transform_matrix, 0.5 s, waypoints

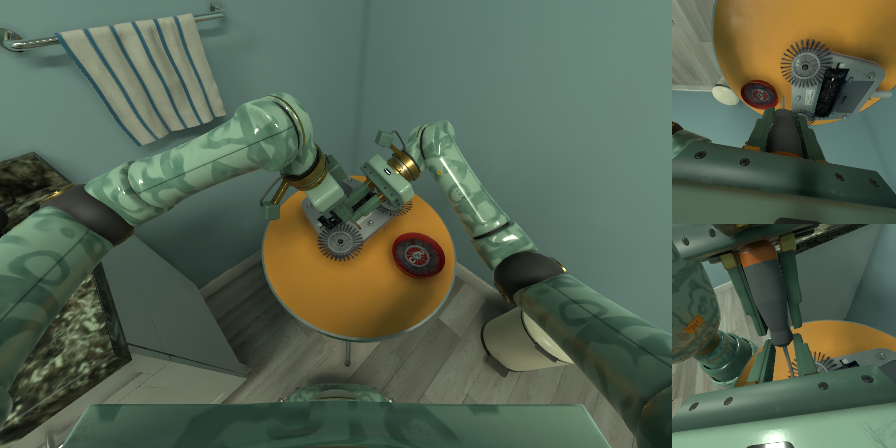R 466 -30 976, -40 76 -51, 88 47 0, 26. L 454 -8 999, 21 -40 -89, 88 47 0, 32. Base. Head 0 52. Camera 154 0 1333, 61 0 -79, 0 -100 0
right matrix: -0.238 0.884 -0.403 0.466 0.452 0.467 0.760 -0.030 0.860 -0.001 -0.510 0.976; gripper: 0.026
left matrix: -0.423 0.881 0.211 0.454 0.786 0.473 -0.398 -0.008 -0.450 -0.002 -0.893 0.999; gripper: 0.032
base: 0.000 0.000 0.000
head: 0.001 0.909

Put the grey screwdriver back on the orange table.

right matrix: -0.240 0.883 -0.404 0.466 0.451 0.469 0.759 -0.031 0.860 0.000 -0.511 0.976; gripper: 0.000
left matrix: -0.424 0.880 0.214 0.456 0.786 0.475 -0.396 -0.007 -0.451 0.000 -0.893 1.000; gripper: 0.060
